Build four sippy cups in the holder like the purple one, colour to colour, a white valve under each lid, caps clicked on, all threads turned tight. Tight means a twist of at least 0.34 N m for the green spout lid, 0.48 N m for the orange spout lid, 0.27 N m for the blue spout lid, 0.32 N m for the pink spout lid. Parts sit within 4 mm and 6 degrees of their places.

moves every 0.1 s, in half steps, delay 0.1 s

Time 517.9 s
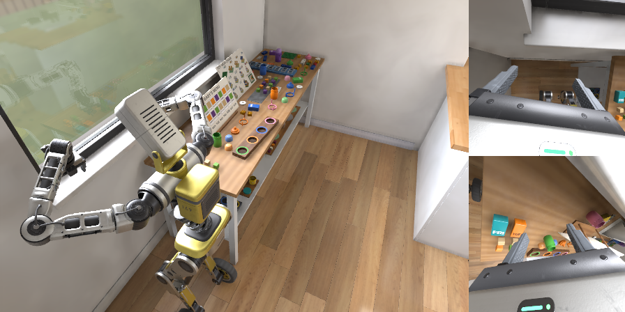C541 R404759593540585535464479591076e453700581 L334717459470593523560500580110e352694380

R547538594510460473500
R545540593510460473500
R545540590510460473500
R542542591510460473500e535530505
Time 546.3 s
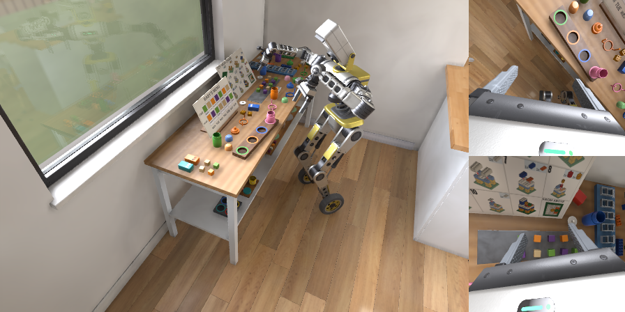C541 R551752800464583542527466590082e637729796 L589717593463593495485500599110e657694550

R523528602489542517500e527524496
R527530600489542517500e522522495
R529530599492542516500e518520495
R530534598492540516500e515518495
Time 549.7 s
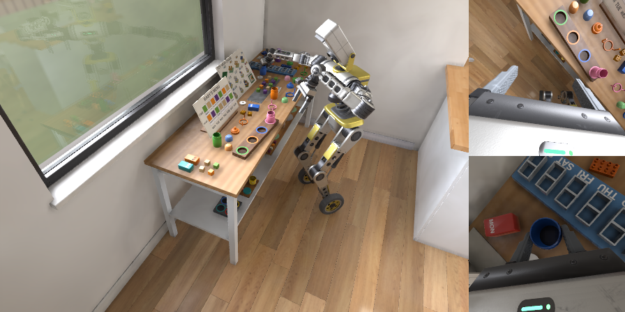C541 R563785863475582551590500544057e636737793 L589717593463593494485500599110e657694550

R501448498e503494502
R506424487e511492505
R507412474501498498500e518492505
R493426448500488500500e519500503
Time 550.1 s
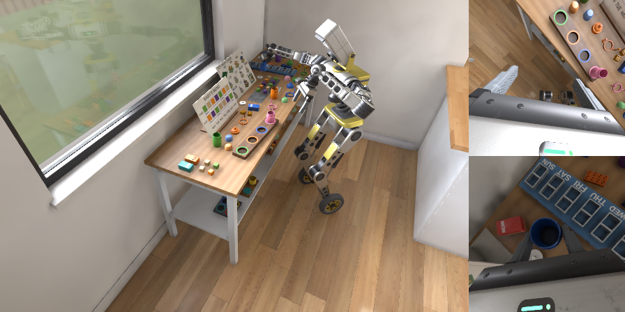C541 R564773861474582551590501544057e637736794 L589717593463593494485500599110e657694550

R473448423500476500500e516504501
R455470410500468500500e508506498
R444484405498464499500
R440490405498462499500
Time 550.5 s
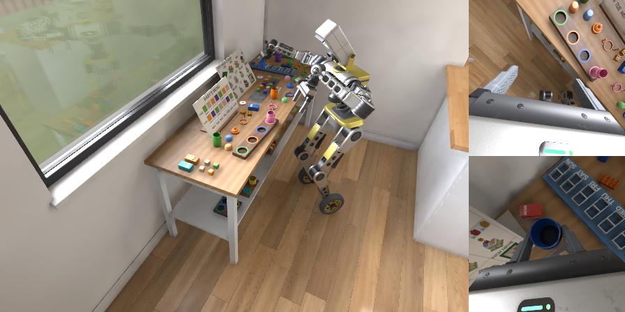C541 R557762844465582546580500560057e641737794 L589717593463593494485500599110e657694550

R440490405500460500500
R441490403500460500500e483494501
R441490403500460500500e477494499
R442490404499462502500
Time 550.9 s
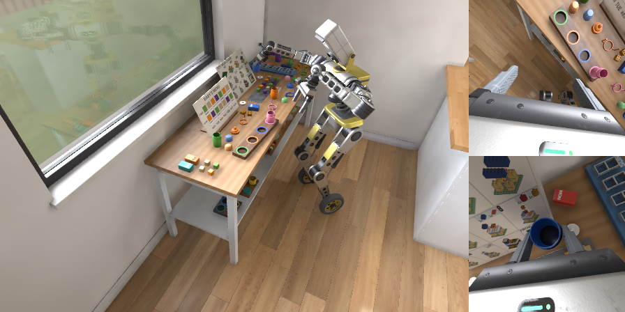C541 R544760822454582534559500581057e638735794 L589717593463593494485500599110e657694550

R446490402499462502500
R454492397498462499500
R460494394498462499500
R469496392499462502500e479486499
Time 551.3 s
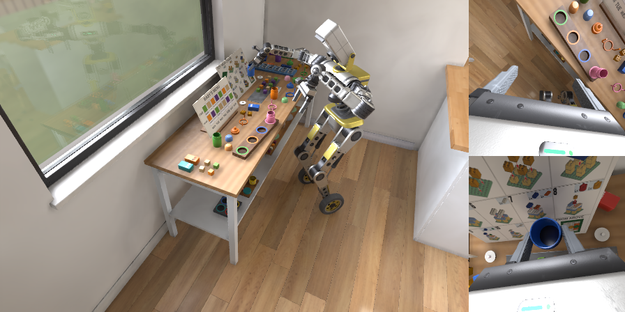C541 R532758800446582519533500594057e633731795 L589717593463593494485500599110e657694550

R476498392499464502500e481480500
R481498391500464500500e478468500
R487500390500464500500e478462500
R491502390500464500500e473466497
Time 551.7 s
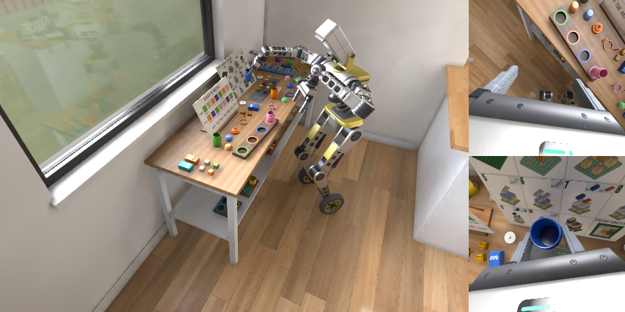C541 R527758773443582501502500600057e626723795 L589717593463593494485500599110e657694550

R497504389498464499500e470470495
R500502388497466501500
R503504388499466502500
R506504390500466500500
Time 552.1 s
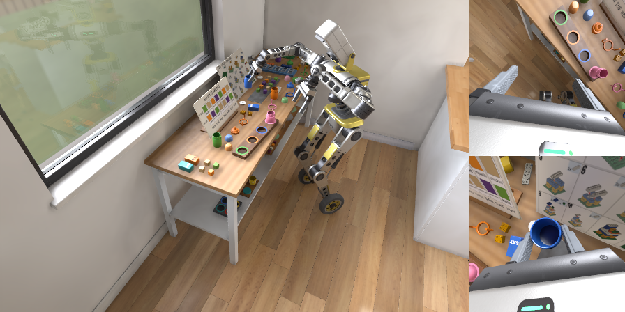C541 R527759751444582487479501598056e621718794 L589717593463593494485500599110e657694550

R509506389500466500500
R512506392500466500500
R515506391500468500500
R516506392500470500500
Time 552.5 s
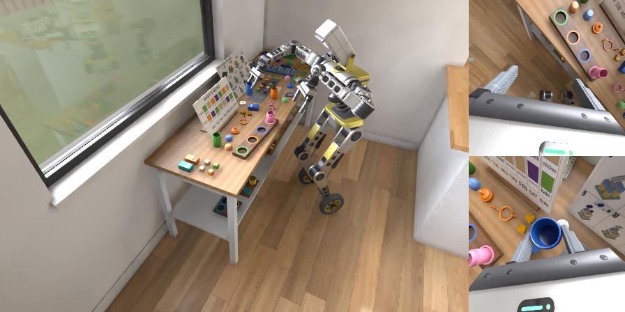C541 R529760724450582472452500587056e609711788 L589717593463593494485500599110e657694550

R519508391498468499500
R521510392498468499500
R521508392499470502500
R524508392499470502500e445476449
